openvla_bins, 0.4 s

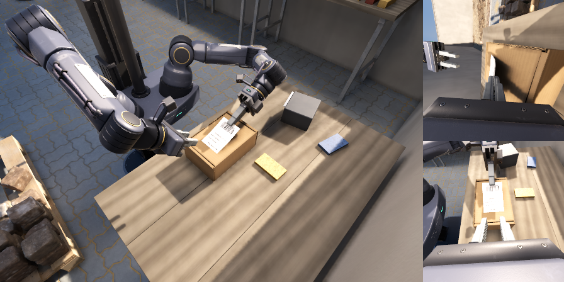R -63 -6 661, 53 5 85, 70 54 -47, 26. L 68 -62 790, -65 76 -4, 32 32 89, 0. Base. Camera 706, -1 -62 -79

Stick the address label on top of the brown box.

128 128 128 128 128 128 60 131 131 138 128 128 128 0 128 128 128
